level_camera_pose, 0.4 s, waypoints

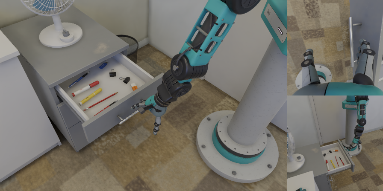R 17 703 512, -41 91 5, -58 -30 76, 106, tips 0 -64 122, 19 62 123, 0 62 123, -19 62 123. Camera 763, 1 74 67, 100 -1 0
R504676378459591505442470576106t500500500i500500500m500500500r500500500

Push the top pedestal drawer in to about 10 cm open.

R503676379459591505442470576106
